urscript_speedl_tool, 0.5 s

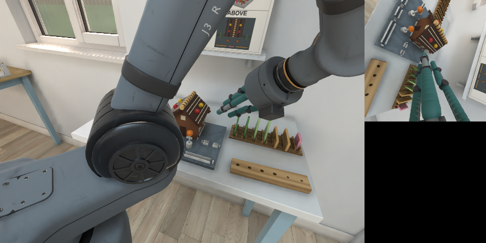R 139 249 436, -32 71 62, -75 -59 29, 30. Base. Camera 1248, 1 56 83, 100 -1 0

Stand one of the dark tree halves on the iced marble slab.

speedl(in_tool([-0.173, -0.043, 0.046, 0.59, -0.24, 0.23]), a=5)
rq_move(195)
set_base([0.000, 0.000, 0.000])
